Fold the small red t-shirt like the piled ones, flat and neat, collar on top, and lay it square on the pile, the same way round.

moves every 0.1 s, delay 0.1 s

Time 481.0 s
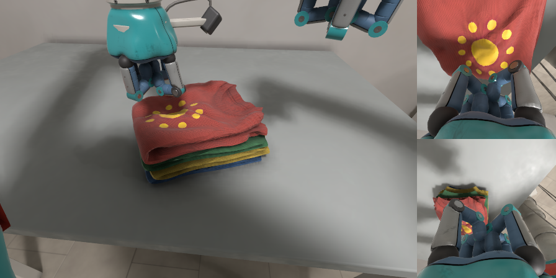C543 R534519308497600507454505411000t500490574i510500560m500503565r490500560e584463252 L480540312500600501589500454000t500510574i510500560m500497566r490500560e427443337 E536542

Rt500507534i504500463r496500458 L506504481t500495541i501500461r496500461
Rt500504535i502500462r495500460 L504506487t500497541i501500463r498500460
Rt500506535i502500461r497500460 L502510491t500495541i502500461r497500459
Rt500507534i504500463r496500458 L501514495t500497541i504500463r496500461
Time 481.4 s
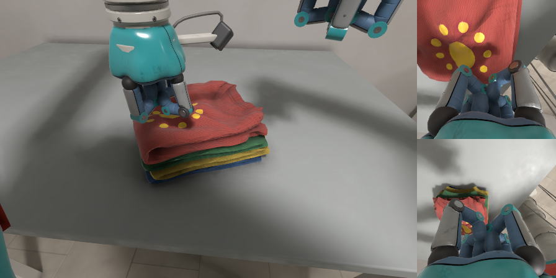C543 R534519308497600507454505411000t500490574i510500560m500502565r490500560e584463252 L483543305500600501589500454000t500510573i510500560m500497566r490500560e436445338 E536542

Rt500504535i502500462r496500460 L500516497t500495541i502500463m500496449r495500460
Ri502500461m500507451r495500459 L500516498t500497541i503500461r494500462
Rt500505535i504500463r494500461 L499515499t500495541i504500463r496500461
Rt500506534i502500462r496500460 L499514499t500497541i500500462m500497450r497500459
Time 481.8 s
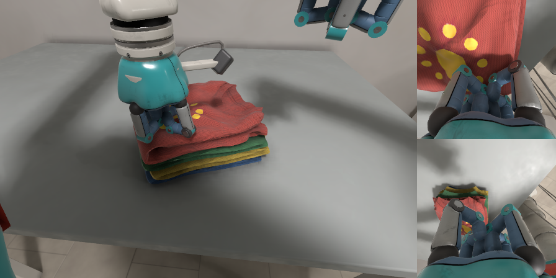C543 R534519308497600507454505411000t500490574i510500560m500502566r490500560e584463252 L483550303500600501589500454000t500510573i510500560m500497566r490500560e439451340 E536542

Rt500504535i502500461r496500459 L500514500t500495541i500500460r497500460
Rt500505535i504500463r494500461 L500513500t500497541i501500462m500497451r500500459e505509502
Rt500503535i502500462r497500460 L499511499t500498544i497500461r500500457e506507501
Rt500504534i502500461r496500459 L500508499t500504549i500500455m500494448r495500454e503508501
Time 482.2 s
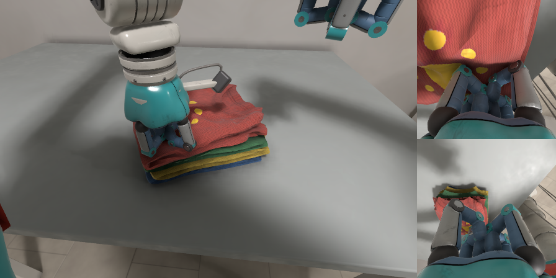C543 R534519308497600507454505411000t500490574i510500560m500502565r490500560e584463252 L483556304500600501589500454000t500510574i510500560m500497566r490500560e441457340 E536542

Rt500506534i504500463m500506451r494500461 L499506499t500501550i505500453m500493447r496500451e501507501
Rt500504535i502500462r497500460 L499503500t500502550i504500449m500489444r500500455
Rt500506535i502500461r496500459 Lt500498549i504500448m500487443r497500452
Rt500505536i504500463r496500461 Lt500499549i503500449r492500448
